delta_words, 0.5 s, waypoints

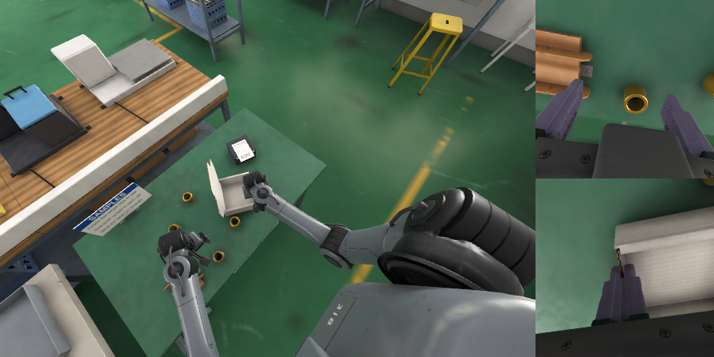R -58 878 330, -3 99 11, -96 0 -27, 3. L -271 820 82, 0 100 0, 66 0 75, 94. Base. Head -48 65. Camera 1743, 0 90 43, 100 0 0

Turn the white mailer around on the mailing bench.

R right 21 near 40 cw 24 close 3 L right 0 tipaway 0
